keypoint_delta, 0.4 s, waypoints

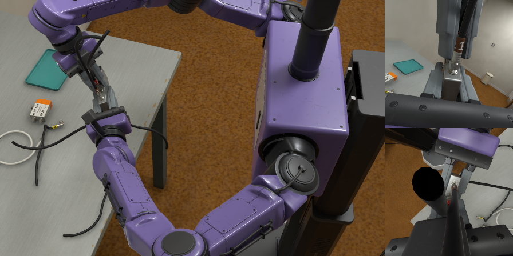R -190 897 848, 37 93 -7, -74 25 -63, 16. L -179 940 856, -21 0 98, 94 -26 20, 24. Camera 2049, 3 78 63, 100 -4 0

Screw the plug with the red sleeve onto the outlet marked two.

R506499502481506479498499507 L500499500477507496522495505
